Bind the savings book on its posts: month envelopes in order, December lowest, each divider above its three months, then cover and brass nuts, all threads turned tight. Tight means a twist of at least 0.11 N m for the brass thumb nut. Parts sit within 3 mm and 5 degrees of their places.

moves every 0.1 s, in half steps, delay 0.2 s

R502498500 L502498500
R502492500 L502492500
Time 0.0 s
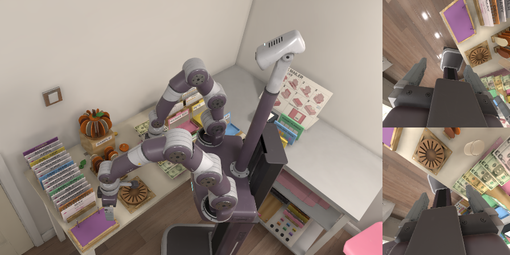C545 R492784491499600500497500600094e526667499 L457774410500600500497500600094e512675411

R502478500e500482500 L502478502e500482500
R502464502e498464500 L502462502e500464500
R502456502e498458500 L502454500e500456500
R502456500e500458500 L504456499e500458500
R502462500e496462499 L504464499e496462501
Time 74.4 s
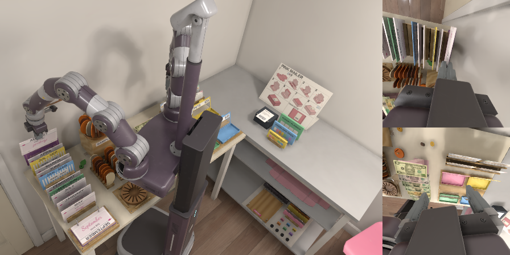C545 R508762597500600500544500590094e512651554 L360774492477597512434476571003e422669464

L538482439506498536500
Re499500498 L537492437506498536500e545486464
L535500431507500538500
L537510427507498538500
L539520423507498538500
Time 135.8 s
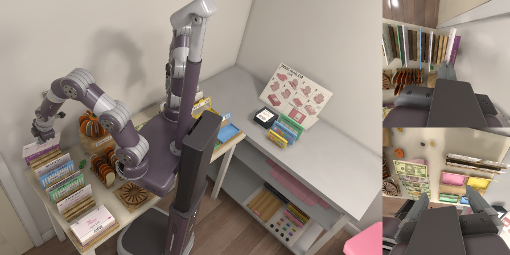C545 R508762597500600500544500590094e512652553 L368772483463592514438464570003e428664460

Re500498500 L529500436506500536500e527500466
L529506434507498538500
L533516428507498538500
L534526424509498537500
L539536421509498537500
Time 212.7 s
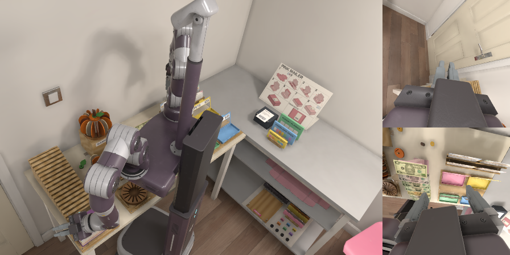C545 R508762596500600501544499590094e512652553 L406787387412547491464446576012e457692388

L519472449469478471500
L524472456474480467500
L530472464479480463500
L534470476485482458500
L534470491494486457500
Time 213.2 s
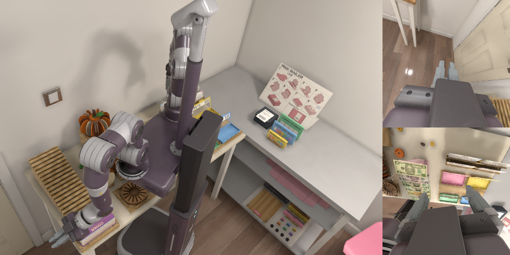C545 R508762597500600501544499590094e512652553 L411779371433561457437485576012e453674404

L522468518508490458500
L509468547523494461500e513444581
Re500504500 L493470569535500470500e513448568
L485474584540502476500
L489480583540502473500
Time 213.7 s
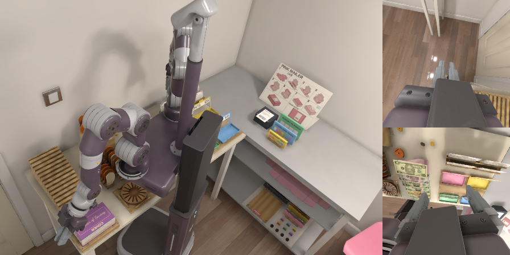C545 R508762597500600501544500590094e512653553 L417771376464582457430506571012e455658423

L496484585540502471500
L498490588539502469500
L500494584534500468500
L502498567525500473500
L503502549517500479500
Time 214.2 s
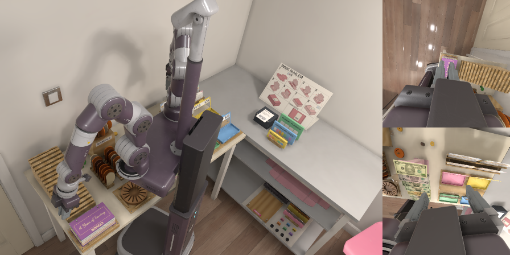C545 R508762597500600500544500590094e512653552 L416766399487599490431499572012e454653430

L501504524511500489500
hold
L502500499
hold
hold
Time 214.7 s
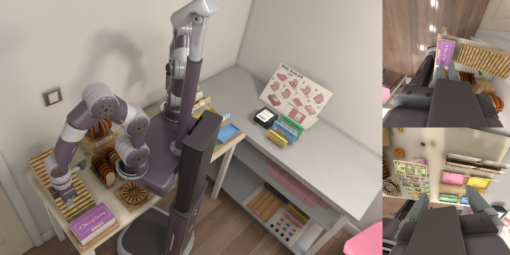C545 R508762597500600500544500590094e512653552 L416767408500600500431500572012e451653430

hold
B499497496
B494487485
B487475470
B481463456
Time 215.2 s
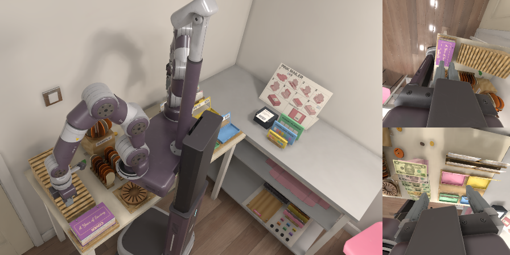C545 R510762597500600501545499589094e513653553 L416767409500600501431500573012e451653430

B477454445
B474449439
B473449438
B475452441
B478458449
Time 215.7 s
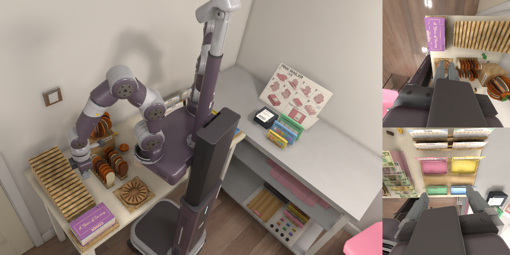C545 R561762611500600500563500577094e554653566 L428766447500600500449500586012e466653460

B483468460
B490480475
hold
hold
hold
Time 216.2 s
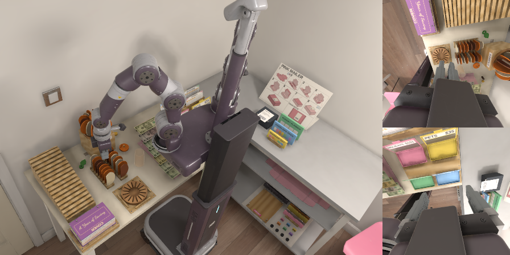C545 R591762611499600500573500569094e578652568 L439766466500600500460500592012e477654474

hold
hold
hold
hold
hold
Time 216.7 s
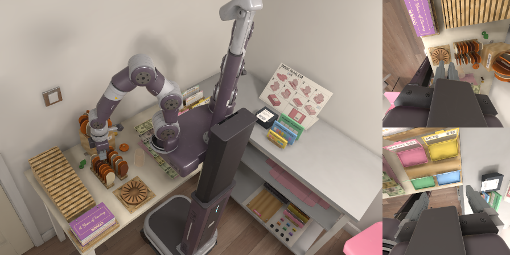C545 R589762611500600500572500569094e578653569 L437767466500600500460500592012e477653475

hold
L478496524499496502523
L462492554498492503500
L454494582498492503500
L451498603501492503500
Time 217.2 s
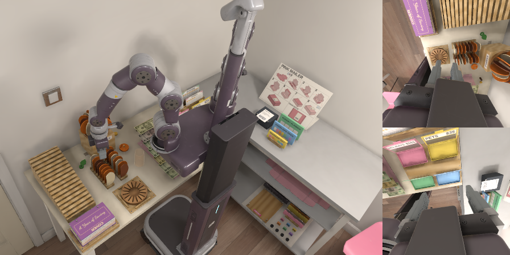C545 R589762611500600501572499569094e578653569 L434766471499600499457500590035e476654477

L458502615501492503500
L466506620501492503500
L477508622501492503500
L486510623501492503500
L493512622501492506500
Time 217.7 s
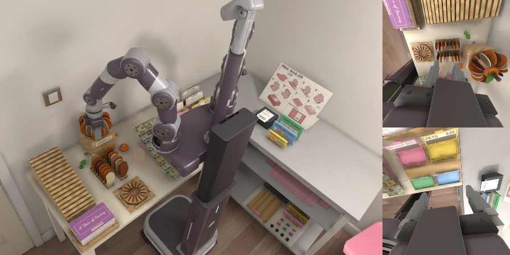C545 R589762611500600500572500569094e578652569 L423767502497600497450501587035e469657491

L500514622502494504500
L508520620501494503500
L517526618501492503500
L531532610501492503500
L545540603501490503500
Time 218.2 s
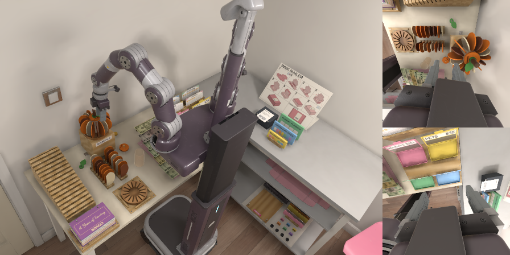C545 R589762612500600500572500569094e578652569 L424772536494600495444501583035e465664509

L550552591500490504500
L547564585500490504500
L525574586501490503500
L505580588502492501500
L492590577501494503500
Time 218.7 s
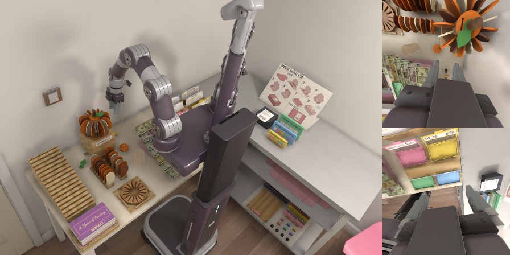C545 R589762612500600500572500569094e578652568 L435787562491599492436501577035e466678529

L489600564501494503500
L489610545501494503500
L489610529501494503500
L493590512
L493564500
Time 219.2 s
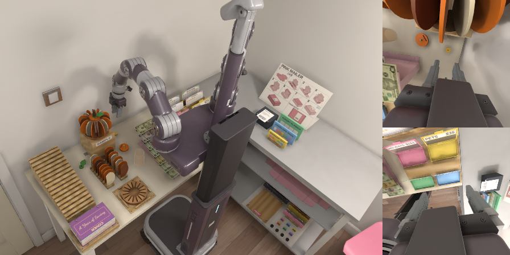C545 R589762612500600500572500569094e578652568 L432815578491599490432501573035e462707544

L496532495
L499508497502498501500
L501500498
hold
hold
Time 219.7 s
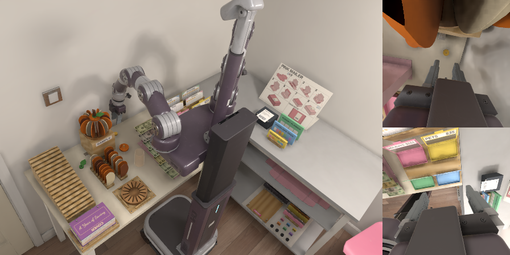C545 R589762612500600500572500569094e578652568 L431824578490599490431500572035e461715545

L499498497
L499498494
hold
L500496496
hold
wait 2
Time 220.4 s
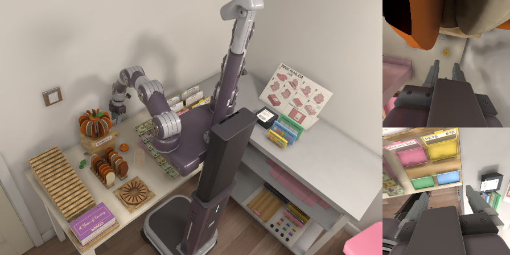C545 R589762612500600500572500569094e578652568 L431824578490599490431500572035e461715545

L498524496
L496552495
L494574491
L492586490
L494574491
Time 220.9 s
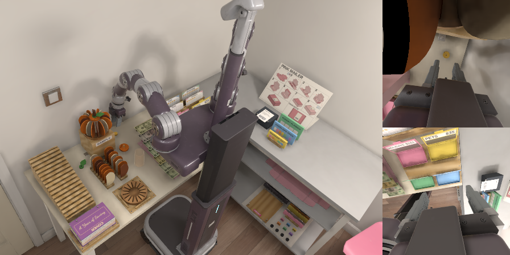C545 R589762612500600500572500569094e578652568 L430834577490599490431501572035e460724545

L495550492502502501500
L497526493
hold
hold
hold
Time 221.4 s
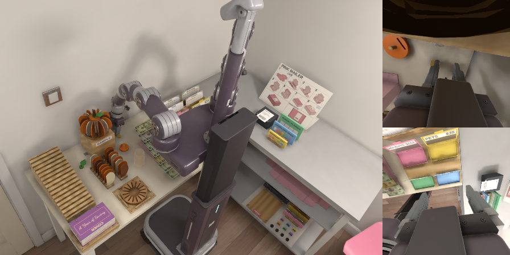C545 R589762612500600500572500569094e578652568 L429846576490599490431500573035e460736544

L512488491504500498500
L526478481507500493500
L538478469509500489500
L547484461511498490500
L541492467508498491500
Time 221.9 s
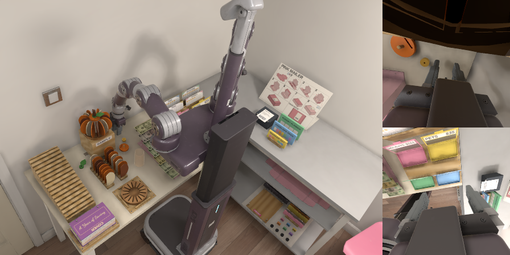C545 R589762612500600500572500569094e578652569 L434843572495600495432500573035e459728543

L526500476505500491500
L513504487504500493500
hold
hold
hold
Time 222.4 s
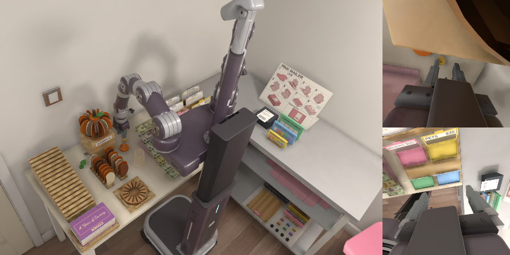C545 R589762612500600500572500569094e578653569 L440843567500600500431500572035e458724541

hold
hold
L501498498
L503498499
hold
hold
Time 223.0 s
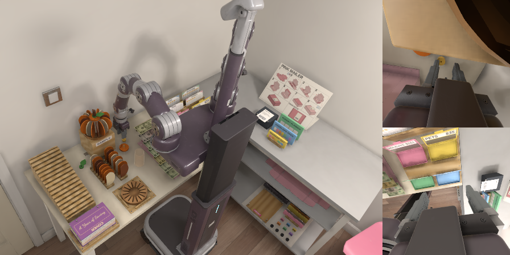C545 R589762612500600500572500569094e578652569 L441843567500600500431500572035e459724541

hold
L502498497500484500500
L502498497500464500500
L503496495500448500500
L507498493500438500500
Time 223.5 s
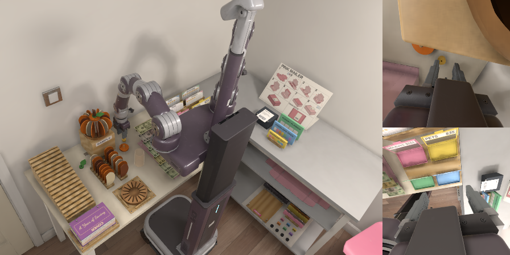C545 R589762612500600500572500569094e578652569 L441843567500600500422500563035e459723541

L508500491500434500500
L508504491500432500500
L509508494500434500500
L509512494500436500500
L505514496500448500500
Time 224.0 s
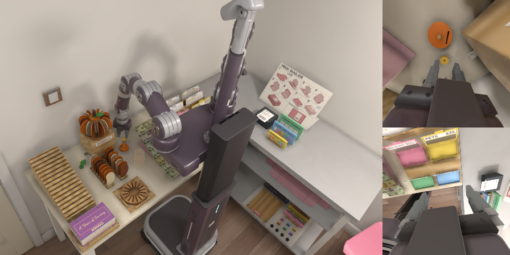C545 R589762612500600500572500569094e578652569 L443844566501600500400501505035e459723541

L502514497500464500500
L499508497500482500500
hold
hold
L501498498
